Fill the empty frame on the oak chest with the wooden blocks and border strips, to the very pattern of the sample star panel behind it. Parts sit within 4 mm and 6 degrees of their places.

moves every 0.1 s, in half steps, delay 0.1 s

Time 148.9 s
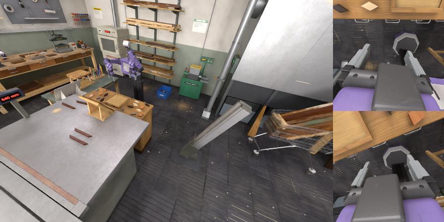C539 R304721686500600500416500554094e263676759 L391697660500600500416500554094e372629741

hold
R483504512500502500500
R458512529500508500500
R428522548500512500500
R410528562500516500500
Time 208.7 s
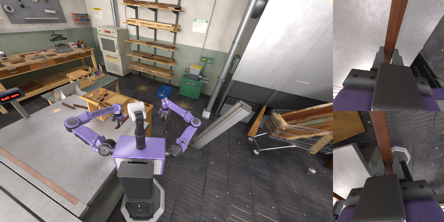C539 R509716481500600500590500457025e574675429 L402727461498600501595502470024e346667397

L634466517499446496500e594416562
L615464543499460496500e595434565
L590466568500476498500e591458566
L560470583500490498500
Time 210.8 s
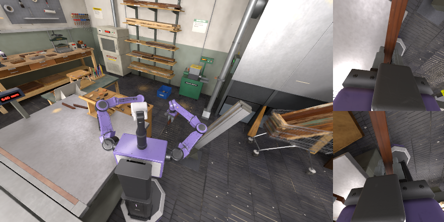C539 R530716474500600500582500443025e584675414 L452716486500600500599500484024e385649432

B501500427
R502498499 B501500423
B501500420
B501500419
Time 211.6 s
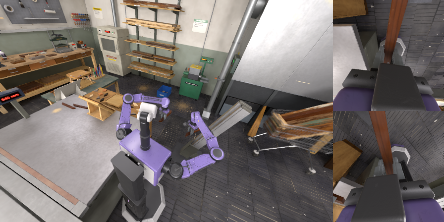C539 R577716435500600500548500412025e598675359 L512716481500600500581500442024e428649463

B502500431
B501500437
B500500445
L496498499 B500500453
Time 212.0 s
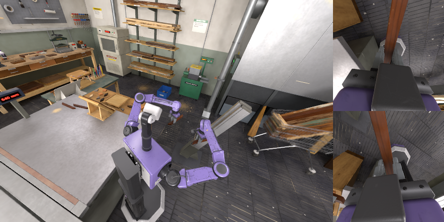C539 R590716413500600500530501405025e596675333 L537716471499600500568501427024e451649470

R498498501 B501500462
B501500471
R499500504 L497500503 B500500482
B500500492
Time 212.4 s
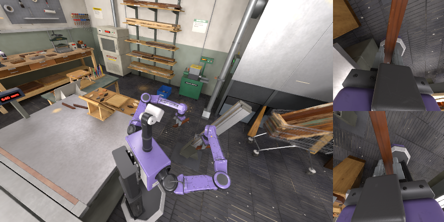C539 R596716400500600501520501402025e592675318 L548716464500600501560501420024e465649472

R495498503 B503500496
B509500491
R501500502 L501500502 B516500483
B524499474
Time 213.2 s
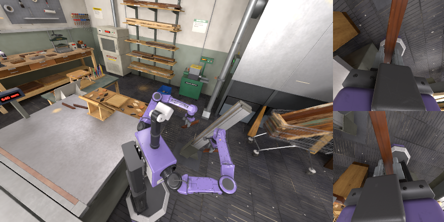C539 R613716393500600500507500400025e598675312 L574716462500600500549500413024e489649479

B553497443
B558497438
B562496433
L503500497 B566496429
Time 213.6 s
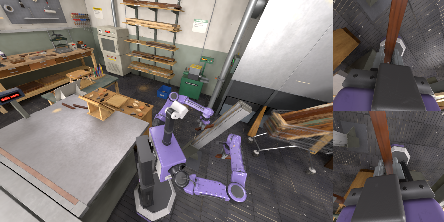C539 R637716380500600500489500401025e608675303 L611716454500600500533500406024e528649486

R501500496 B569495426
B571495424
B573495422
B574494421
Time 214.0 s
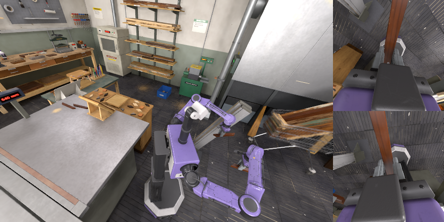C539 R664716357500600500467500405025e617675289 L655716435500600500511500401024e581649485

B574494420
B573494422
B572494425
B570495426
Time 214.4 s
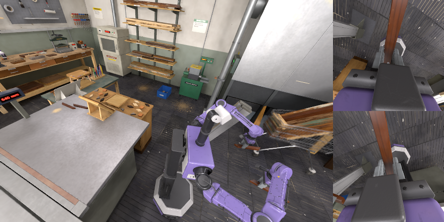C539 R685716326500600500446500416025e624675271 L696716405500600500487500401024e635649471

B568495429
L498498500 B565495431
B561495434
B556496441
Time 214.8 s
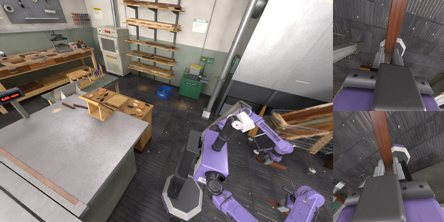C539 R699716295500600500429500430025e627675254 L726716370500600500466500406024e682649446

B552496447
B547497452
B541497458
B534498466
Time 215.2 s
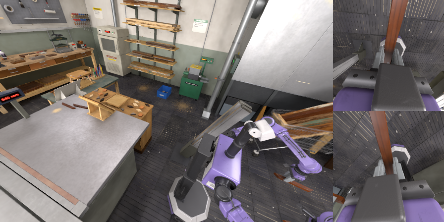C539 R704716270500600500418500442025e626675241 L743716339500600501451500413024e713649421

R497498503 L497498503 B527498473
B521499481
R499496506 B514499488
L499496506 B507499495
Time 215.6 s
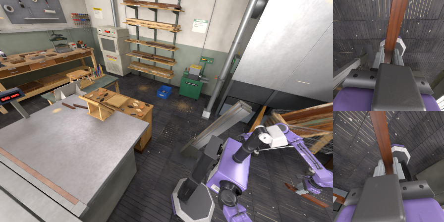C539 R705716257500600501414501449025e625675234 L749716322500600501444501417024e729649404

B503499499
B503499502
L498498501 B506499505
B510499510
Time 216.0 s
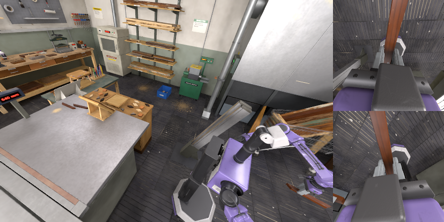C539 R706715257500600500414500449025e627675233 L751716323500600500444500417024e731649403

B515499516
B518499522
R504500501 B521500527
L501500502 B525500532
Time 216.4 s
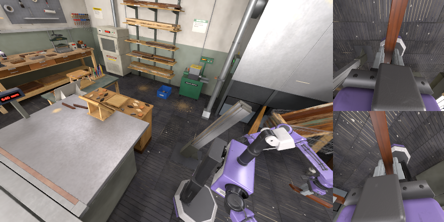C539 R715716255500600500416501446025e635675229 L758716323500600500447501415024e734649402

B528500536
R502500500 L502500500 B531501541
R502502500500498502500 B535502547
R503500503 L501500502 B539502549
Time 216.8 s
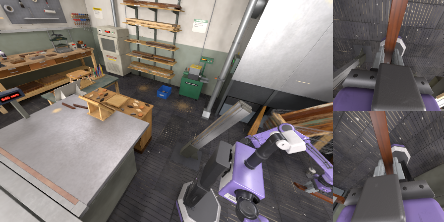C539 R734716257500600500420501440025e654675224 L770716327500600501454501411024e740649404

B541502550
B544503552
B547504555
B550504556
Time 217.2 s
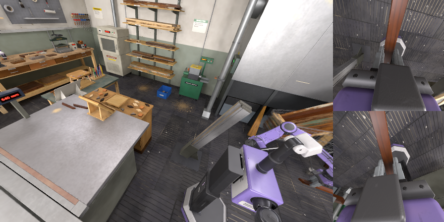C539 R762716263500600500429500429025e686675221 L789716337500600500466501406024e749649410

B553504557
L501500502 B556505558
B558505560
B560505560
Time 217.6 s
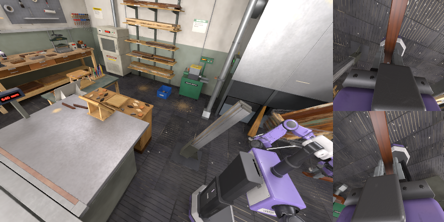C539 R796716275500600500442500418025e728675221 L810716353500600501482501402024e758649418

B562505560
B565505562
B567506564
B568506566
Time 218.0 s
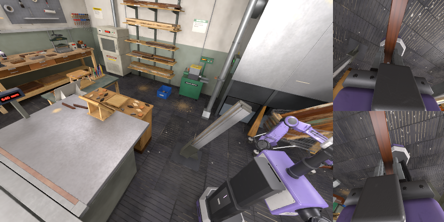C539 R832716296500600500459500409025e775675230 L831716375500600501501501400024e768649429

B569506565
B571506565
R498498501500500498500 B573506568
L500500502 B574506570
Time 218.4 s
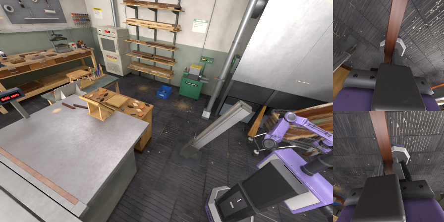C539 R868716327500600500479500402025e825675250 L850716404500600501522501402024e776649443

B575506571
B575506572
B576506572
B576506573
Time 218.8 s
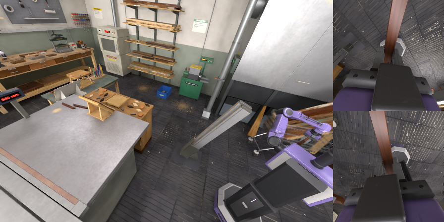C539 R898716366500600500501500400025e872675281 L863716438500600500543501410024e783649459

B577506573
B577506572
B578506572
B577506572
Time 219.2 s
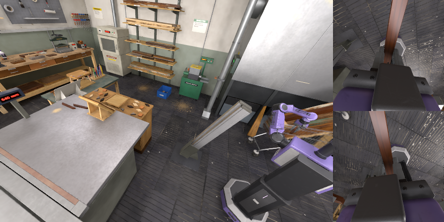C539 R918716414500600500524500403025e913675325 L868716475500600500563501422024e785649478

B577505572
B576505571
B576505571
B575505571
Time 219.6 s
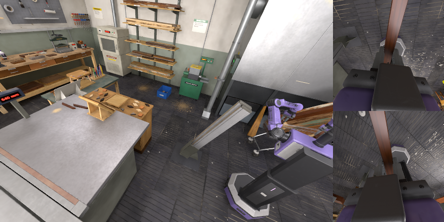C539 R927716464500600500546500411025e943675377 L865716513500600500579501438024e783649496

B574505570
B573505570
B572505568
B571504566
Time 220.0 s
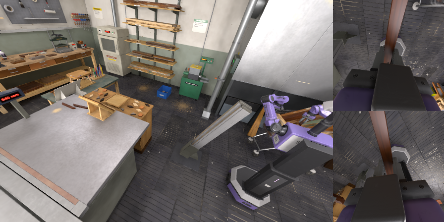C539 R925716514500600500564500423025e960675432 L853716547500600500590501457024e777649513

B569504565
B568504564
B566504563
B564503560
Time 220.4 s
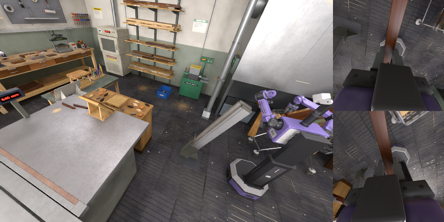C539 R914716558500600500578500438025e964675486 L836716576499600500597501477024e769649527

B561503559
B560503558
B558503556
B555503552
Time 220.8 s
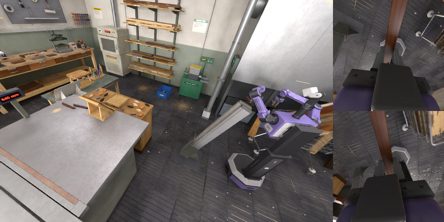C539 R896716595500600500588500453025e958675534 L816716598500600500600500495024e759649538

B552502550
B550502547
B547502545
L500498498 B544502543
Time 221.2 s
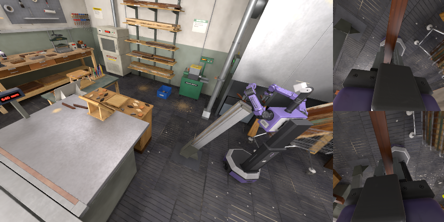C539 R876716623500600500594500467025e947675573 L797716614500600500599500510024e749649546

B541502539
L500498498 B538501536
B535501533
R503498497 B532501530
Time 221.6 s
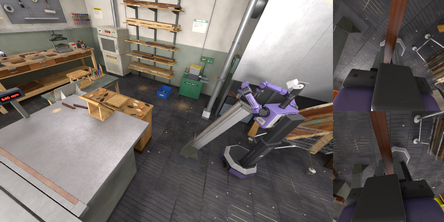C539 R857716642500600500598500479025e933675602 L780716624500600500598500522024e740649551

B529501528
B525501523
B521501520
L502498499 B518501516
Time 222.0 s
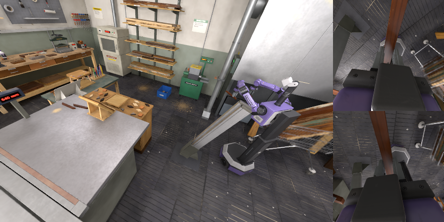C539 R843716654500600500599500487025e921675622 L767716630500600500595500530024e734649554

B515500514
R502498499 B512500510
B508500508
B504500506
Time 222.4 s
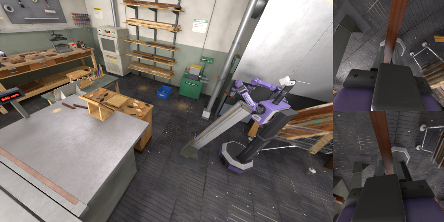C539 R837716660500600500600500491025e915675631 L762716633500600500594500533024e731649556

B502500504
B503500504
B507500505
B511500507
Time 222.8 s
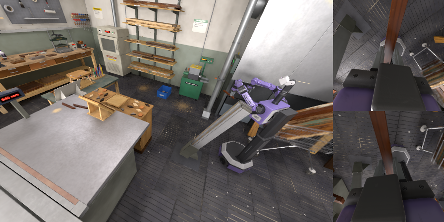C539 R835715660500600500600500492025e914675633 L761716633499600500594500534024e730649556

B516500507
B520500507
B524500508
B528500510
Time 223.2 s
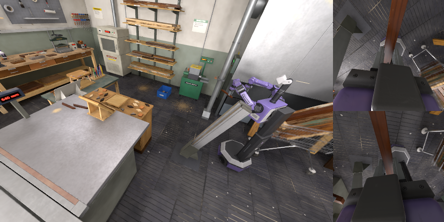C539 R829716667500600500600500494025e909675641 L755716638500600500593500537024e727649559

B532500512
B536501514
B539501517
B543501518
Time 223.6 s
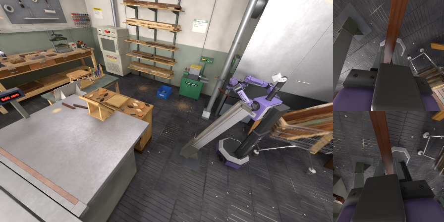C539 R818716680500600500600500499025e899675656 L745716647499600500591501541024e721649567

B546501518
B549501521
B552501522
B556501524
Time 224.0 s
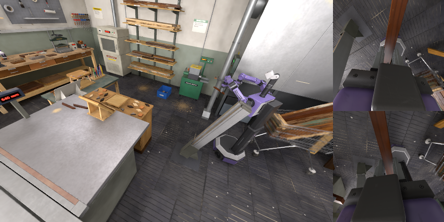C539 R801716697500600500600500505025e884675677 L731716660500600500589500546024e712649578

B559501525
B561502527
B563502529
B566502529
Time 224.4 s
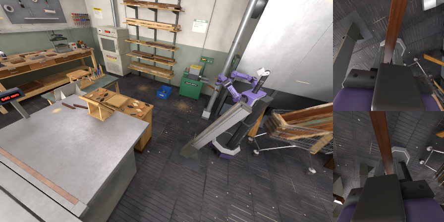C539 R778716717500600500599500513025e864675703 L711716674500600500585501553024e699649591

L499500498 B568502528
B570502530
B571502531
R498500500 B573502532
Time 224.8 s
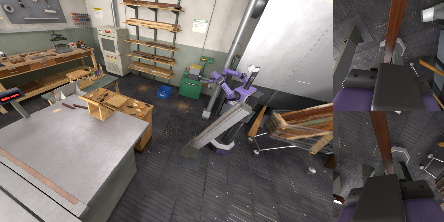C539 R750716737500600500598500522025e837675731 L687716689500600500579501561024e683649604

B574502533
B575502533
B576502533
B577503534
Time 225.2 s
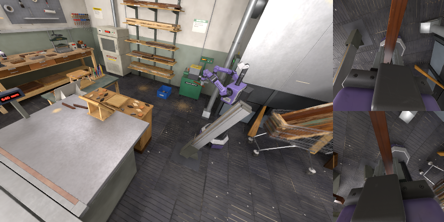C539 R718716757500600500595500531025e804675759 L660716702500600500573500568024e664649618

B577503535
B577503534
B577502532
B577503533
